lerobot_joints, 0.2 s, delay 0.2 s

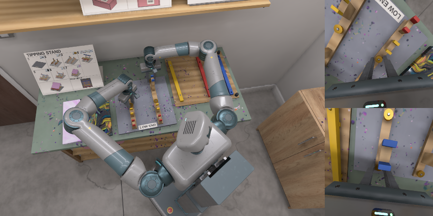R joints 100 36 -101 94 -82 84 -97, 646 -203 51, 0 0 -100, 44 90 0, 35. L joints 108 18 -109 101 104 -74 98, 573 26 52, 0 0 -100, -33 94 0, 35. Torso joints 606. Base. Camera -43 283 1228, 35 -30 -89, -63 -77 1
{"right_j1.pos": 100.3, "right_j2.pos": 36.0, "right_j3.pos": -101.1, "right_j4.pos": 93.9, "right_j5.pos": -81.9, "right_j6.pos": 84.4, "right_j7.pos": -97.4, "right_grip.pos": 27, "left_j1.pos": 107.5, "left_j2.pos": 17.6, "left_j3.pos": -108.8, "left_j4.pos": 100.8, "left_j5.pos": 104.3, "left_j6.pos": -74.3, "left_j7.pos": 97.9, "left_grip.pos": 28, "t1.pos": 606.3, "forward.pos": 0.0, "left.pos": 0.0, "turn_left.pos": 0.0}

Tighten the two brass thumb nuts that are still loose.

{"right_j1.pos": 98.9, "right_j2.pos": 36.3, "right_j3.pos": -98.7, "right_j4.pos": 94.1, "right_j5.pos": -83.1, "right_j6.pos": 85.9, "right_j7.pos": -155.3, "right_grip.pos": 27, "left_j1.pos": 111.7, "left_j2.pos": 16.1, "left_j3.pos": -114.4, "left_j4.pos": 100.7, "left_j5.pos": 108.3, "left_j6.pos": -69.4, "left_j7.pos": 153.7, "left_grip.pos": 28, "t1.pos": 605.5, "forward.pos": 0.0, "left.pos": 0.0, "turn_left.pos": 0.0}
